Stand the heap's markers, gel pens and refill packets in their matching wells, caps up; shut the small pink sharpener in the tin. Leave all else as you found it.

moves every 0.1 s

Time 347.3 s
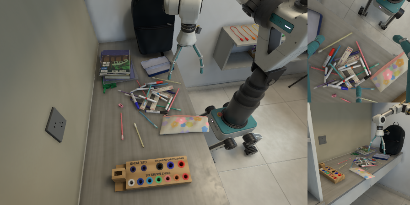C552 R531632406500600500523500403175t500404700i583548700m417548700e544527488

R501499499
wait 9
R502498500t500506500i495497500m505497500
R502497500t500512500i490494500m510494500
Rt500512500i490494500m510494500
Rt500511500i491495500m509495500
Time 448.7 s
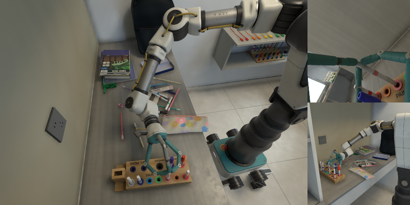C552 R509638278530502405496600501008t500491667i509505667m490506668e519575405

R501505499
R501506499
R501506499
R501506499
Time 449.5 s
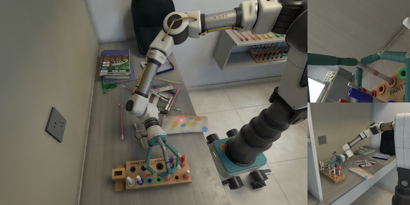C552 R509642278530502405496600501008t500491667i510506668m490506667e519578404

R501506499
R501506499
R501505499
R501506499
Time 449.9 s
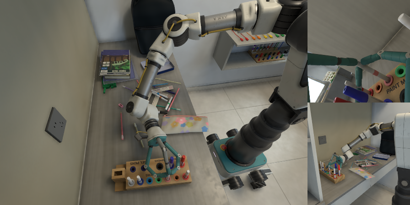C552 R509644277530502405496600501008t500491667i510506668m490506667e520580403

Rt500501499i498499499m502499499
R501503500t500499500i499500500m501500500
Ri501500500m499500500
Rt500498500i502501500m499501500
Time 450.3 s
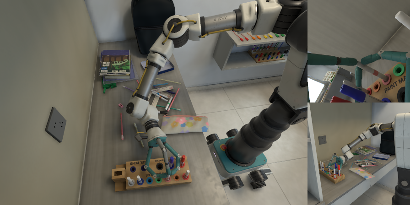C552 R508646278530502405496600501011t500490667i511506668m489506667e520581403

Rt500498500i502501500m498501500
Rt500497500i502502500m498502500
Rt500495500i503502500m496502500
Rm498501500
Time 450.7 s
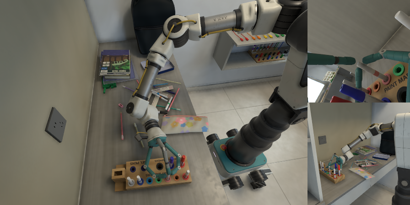C552 R508646278530502405496600501017t500486667i513508668m486508667e520581403

Rt500497501
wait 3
R502495499
R502490499
R502481499
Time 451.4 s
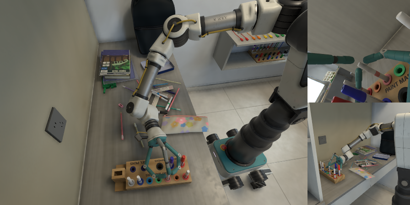C552 R509645278530502405496600501021t500483668i515508668m485508667e520580403

R501475500501501500500
R500471504502501499500
R499472510503503498500
R499478520502511497500
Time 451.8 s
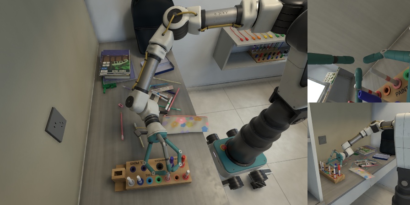C552 R508636279529504404497600503021t500483668i515508668m485508667e519573407

R498485529501520497500t500498500i502501500m498501500
R498491539504527495500t500494500i505503500m494503500
R496494545509529494500m495503500
R496495547514529492500
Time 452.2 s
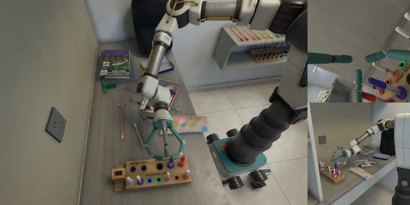C552 R505633290503507400504600507031t500478668i519511668m481511668e525571428

R496496547516528493500
R496495545518526494500
R496496543518523495500
R496496540519520496500e545533551
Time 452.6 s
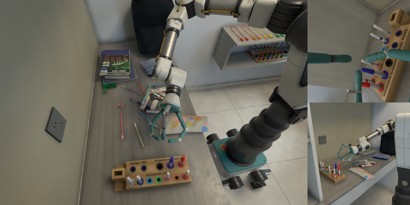C552 R501633305474526407516596523033t500477668i520511668m480511668e538573450

R497497538519518497500
R495496538520517498500
R492494538520516499500
R491495540522517498500
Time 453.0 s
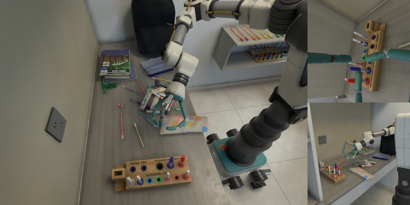C552 R499633319459546421526589539033t500477668i520511668m480511668e549582461

R490497542524517497500
R490500543527518496500e493483498
R489506545529518493500e486482490
R488515546531519489500
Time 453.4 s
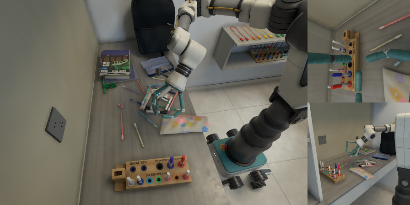C552 R495635335449567447539574556033t500477668i520511668m480511668e548577461

R487523546532520485500
R486530545532521480500
R485534542531522475500
R484535536529525467500
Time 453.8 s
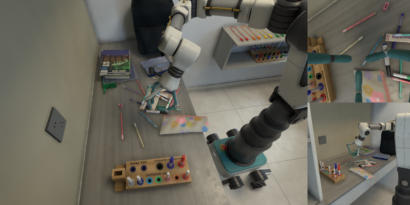C552 R491644351455587480561547564033t500477668i520511668m480511668e538575451

R484536530526528461500
R488539523521527465500
R492543518516522475500
R496539513511514487500
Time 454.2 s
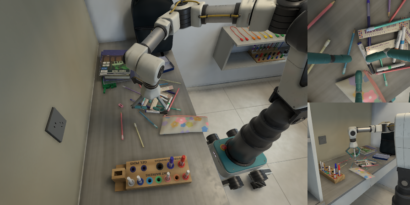C552 R489659364497599516589496546033t500477668i520511668m480511668e528579433

R498530508506508495500
R500517503
hold
hold
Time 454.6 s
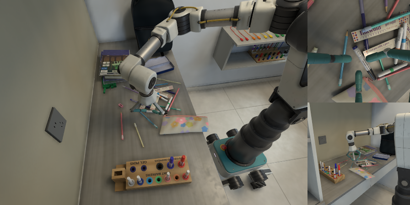C552 R488667366503598521592489539033t500477668i520511668m480511668e527583430

hold
R503499501500497500500t500502500i498499500m502499500
R508499505499493499500t500502499i497499499m502499499e503496510
R518499514496483498500t500508496i491495495m509495496
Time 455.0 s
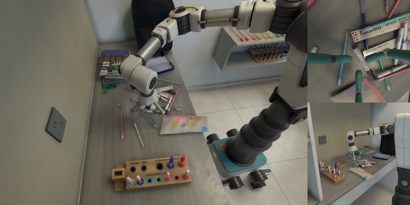C552 R489668367502598521590489541030t500479668i518511668m481511667e528583430

R529498523494472496500t500501500i499499500m501500500
R540498532492461495500t500506497i494496497m506496497
R547499537491454495500t500499502i502501502m498501502
R550499540490451496500
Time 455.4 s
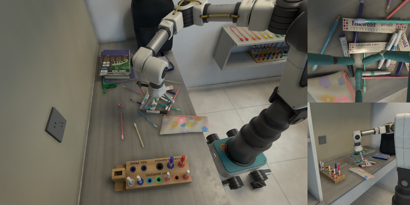C552 R500668375500599513568490573017t500484665i513507665m487507665e536580446

R551499541490450497500
R550499540490450498500
R548499538491452499500
R541499531493459500500
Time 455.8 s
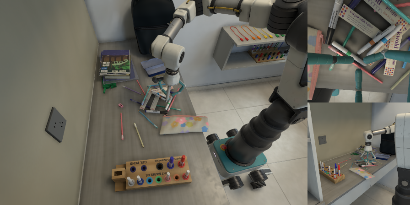C552 R516668388498600501518499598023t500482667i515509667m484509667e553576466

R531499523495469501500
R519499513497481500500
hold
R504499502
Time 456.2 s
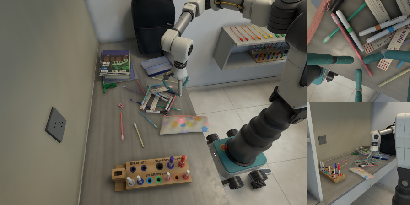C552 R524668394498600496490504599023t500482667i515509667m484509667e564573474

R501499500500499500500
hold
hold
hold
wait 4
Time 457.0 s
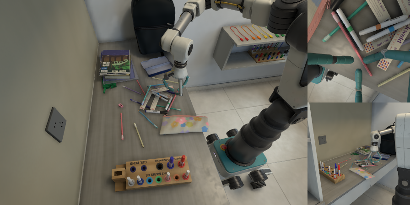C552 R524668394498600496489504599023t500482667i515509667m484509667e564573474

R501501499
R501504499
R501511498
R501516498
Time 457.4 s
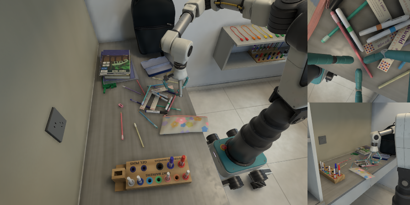C552 R524670394498600496489504599023t500482667i515509667m484509667e564574474

R501520498
R501521498
R501517499500501500500
R501512499
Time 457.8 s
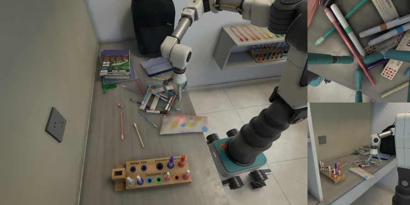C552 R524677393498600496489504599023t500482667i515509667m484509667e562576472

R501506499
hold
hold
Rt500503500i498499500m502499500
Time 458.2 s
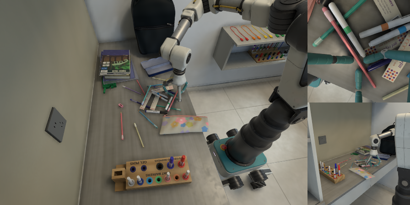C552 R524678393498600496490504599023t500482667i515509667m484509667e562577472

Rt500505500i496498500m504498500
Rt500505500
Rt500505500i496498500m504498500
Rt500505500i496498500m504498500
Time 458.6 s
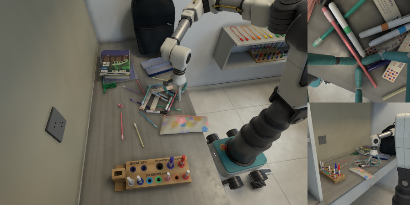C552 R524678393498600496490504599013t500488667i511507667m488507667e562577472

Rt500505500i496498500m504498500
Rt500505500i501500500m504498500
Rt500505500m504498500
Rt500505500m504497500
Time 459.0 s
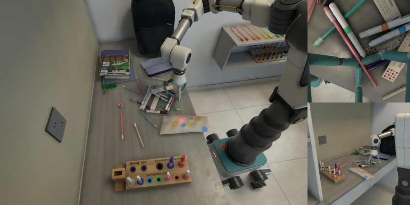C552 R524678393498600496490504599005t500495668i512507668m494504667e562577472

Rm504497500
Rt500501499m500499500
Rt500503497i496498498m503498497
Ri496497498
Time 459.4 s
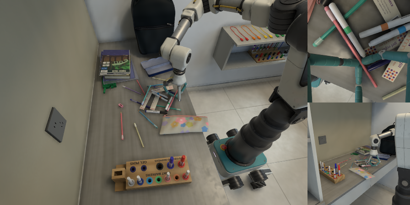C552 R524678393498600496490504599004t500495668i512507667m494503667e562577472

hold
Rt500502499i497498499m502499499
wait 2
R502496499
R502492499e502494502
R501486499
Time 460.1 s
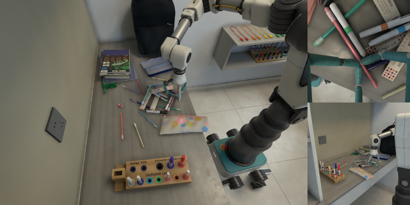C552 R524677393498600496490504599003t500496667i511506667m494504667e562577472

R502482499500499500500
R505483499501497500500
R509486499501495499500
R514491498502493499500
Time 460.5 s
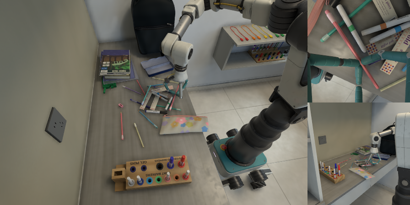C552 R525672393498600496487504599003t500496667i511506667m494504667e563574473

R517495498503492499500
R518499498503492499500
R516503498503492499500
R511508498
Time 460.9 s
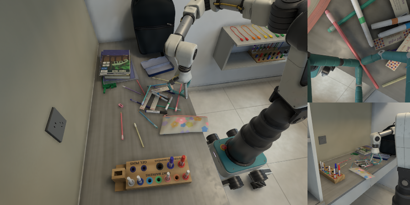C552 R531672393500600499478501597003t500496667i511506667m494504667e562575473

R507512499
R503513499
R502511499i498499499
R501506499t500498499i500500499m499500499
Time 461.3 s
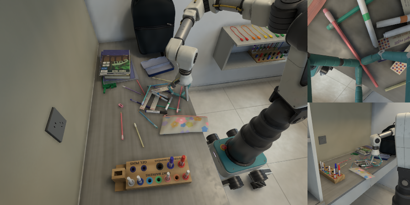C552 R532676393500600500476500597003t500496667i511506667m494504667e561576472

Rt500491500i503502500m494503500
Rt500487501i505503501m491505501
Rt500489501m492505501
hold
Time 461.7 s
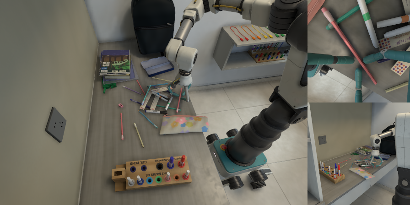C552 R532677393500600500476500597021t500483668i515509668m486508668e561576472

Ri501500500
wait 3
R501495499
R501490499
R501482499500499500500
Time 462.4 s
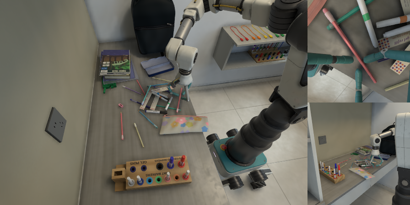C552 R532675393500600500476500597024t500481667i516509668m484509668e562576472

R500476498500497500500
R496473494500490501500
R490474489499481501500
R482481480498467502500
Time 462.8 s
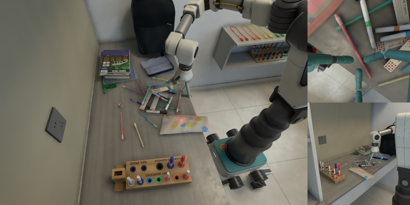C552 R530667391499600499463501593024t500481667i516509668m484509668e561574472

R475489475498455502500e480499486
R471495470497447503500
R469498468497443504500
R469499468498443505500
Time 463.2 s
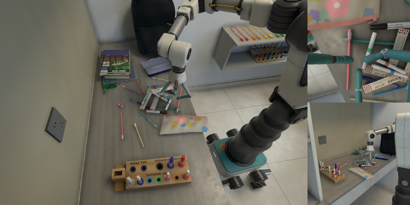C552 R520666381498600495418501557024t500481667i516509668m484509668e554575467

R470499469498444505500
R474499473498451505500
R480499479498461504500
R488498487499475503500
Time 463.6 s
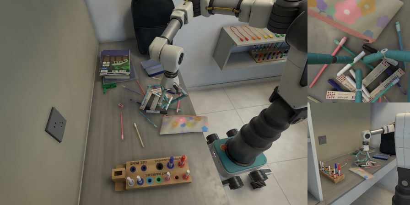C552 R511666373497600491400497507024t500481667i516509668m484509668e547576460

hold
R499499497500495501500
hold
R501499499
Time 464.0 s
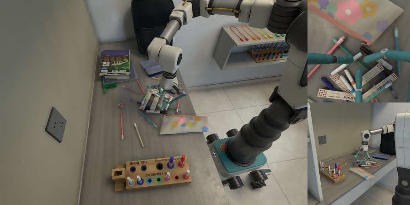C552 R510666372496600491400496500024t500481667i516509668m484509668e546577459

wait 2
R502499499501501502500
R502501499501501504500
R503506498502501507500e500499500
R502511498503501508500e498500498
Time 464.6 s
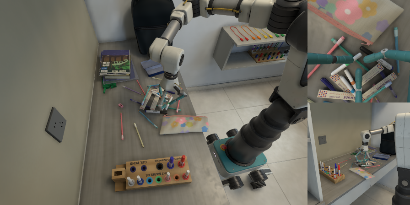C552 R510667372493599492400493501024t500481667i516509668m484509668e546576459

R502514497503501509500
R501516497503501508500
R500517497502501506500
R499517498
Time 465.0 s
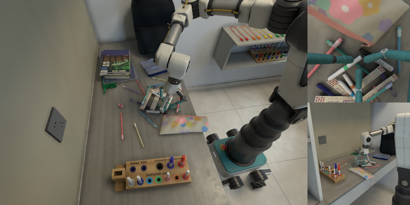C552 R509671371485599495401485501024t500481667i516509668m484509668e544578457

R499514499
R499509499
hold
hold
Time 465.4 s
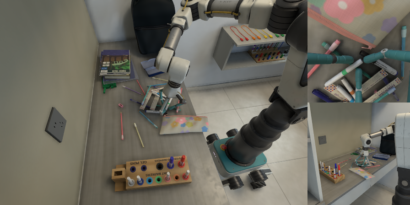C552 R508676371483598496401483502024t500481667i516509668m484509668e544579456

hold
Rt500503500i497499500m503498500
Rt500505500i495498500m504497500
Rt500505500i495498500m504497500
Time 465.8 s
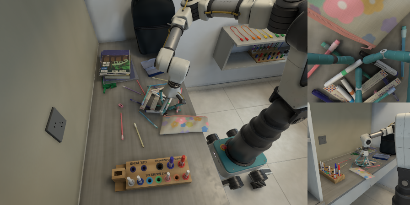C552 R508676371483598496401483502020t500483667i514508668m486508668e544579456

Rt500505500i496497500m505497500
Rt500505500i496497500m505498500
Rt500501500i496497500m501500500
Rt500502499i497499498m503498498
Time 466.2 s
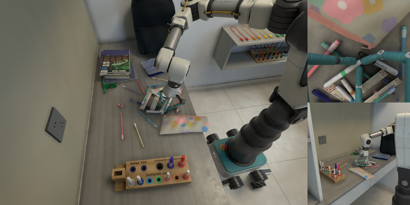C552 R508676371483598496401483502010t500488668i510506669m490506669e544579456

Rt500503497i496498496m504497496
Rt500502498i498499498m503497497
Ri499499499
hold
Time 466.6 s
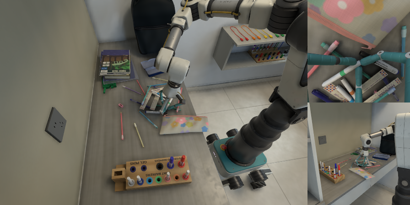C552 R508676371483598496401483502009t500488667i509506667m490506667e544579456

Rm502498498
hold
hold
hold
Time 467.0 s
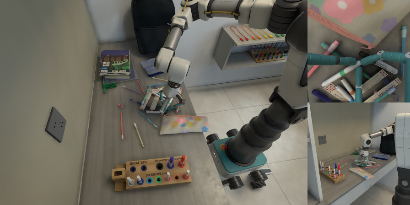C552 R508676371483598496401483502009t500488667i509506667m490506667e544579456

hold
R501496499
R501492499
R501486499
R501482499
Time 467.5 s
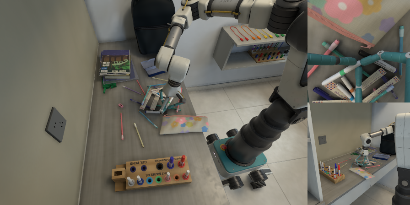C552 R508673371483598496401483502009t500488667i509506667m490506667e544579456

R501482499
R502485500
R502490500
hold
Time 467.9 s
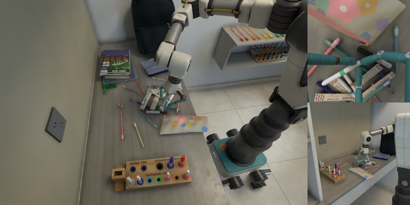C552 R509669371483598496401483502009t500488667i509506667m490506667e544577457

hold
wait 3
R501496499
R501490499
R501478499
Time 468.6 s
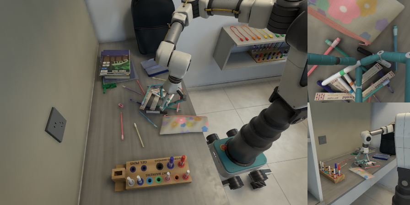C552 R509668371483598496401483502009t500488667i509506667m490506667e544577457

R501466498
R501457495496498502500
R500454490491497507500
R501457482481497516500
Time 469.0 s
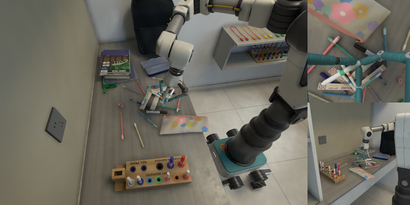C552 R508656370481598492402481501009t500488667i509506667m490506667e546573460

R501461475471499524500
R501465466465500524500
R499467460462499519500i500499500m503497498
R497472455463498513500
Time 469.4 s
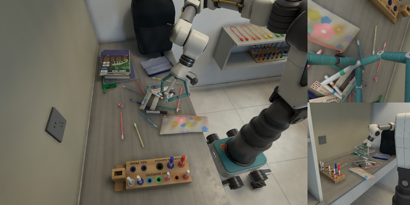C552 R506643358458582461410458511009t500488667i509506667m490506667e559571471

R495477455464496509500e520503512
R495484456466495505500
R495489459469493503500
R495494461473492501500
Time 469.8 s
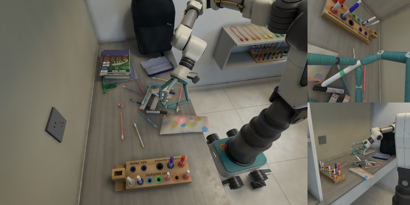C552 R504636343454560435413457522009t500488667i509505667m491506667e563573473

R495498463476492500500
R497499467480492500500e476492484
R496500474485493501500e470477480
R495500480488495501500e467467478
